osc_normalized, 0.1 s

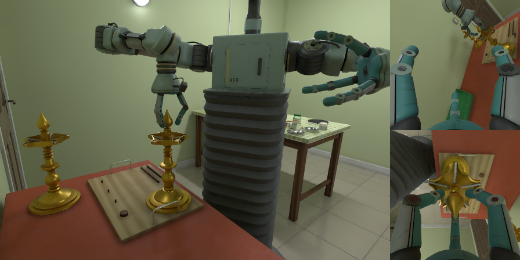R 370 -184 303, 0 0 -100, 54 -84 0, 47, tips 0 -31 147, 27 16 147, -27 16 147. L 411 225 452, 25 -96 -10, -88 -18 -43, 142, tips 0 82 147, 71 -41 147, -71 -41 147. Base. Camera 974 185 459, -88 -40 -25, -41 91 1

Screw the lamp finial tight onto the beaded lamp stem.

[-0.001, 0.001, -0.002, 0.006, 0.004, 0.331, 0.34, 0.000, 0.000, 0.000, 0.000, 0.000, 0.000, 0.000, 0.000, 0.000, 0.000, 0.000, 0.000, 0.000, 0.000, 0.000, -1.00, 0.000, 0.000, 0.000, 0.000, 0.000, 0.000, 0.000, 0.000, 0.000, 0.000, 0.000, 0.000]
